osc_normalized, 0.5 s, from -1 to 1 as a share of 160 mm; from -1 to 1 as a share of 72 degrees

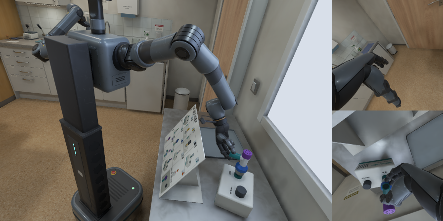R 164 -711 992, -45 -84 -31, 40 12 -91, 40, tips 17 18 124, 26 75 125, 6 75 125, -13 40 65. L 343 494 1263, 0 0 -100, -100 0 0, 96, tips 17 13 122, 29 -106 123, 6 -107 125, -18 -107 121. Base. Camera -502 -782 1526, 72 47 -50, 59 -81 8

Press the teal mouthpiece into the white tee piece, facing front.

[0.116, 0.207, 0.138, 0.000, 0.000, 0.000, 0.15, 0.000, 0.000, 0.000, 0.000, 0.000, 0.000, 0.000, 0.000, 0.000, 0.000, 0.000, 0.000, 0.000, 0.000, 0.000, 0.000, 0.000, 0.000, -1.00, 0.000, 0.000, 0.000, 0.000, 0.000, 0.000, 0.000, 0.000, 0.000, 0.000, 0.000, 0.000, 0.000, 0.000, 0.000]
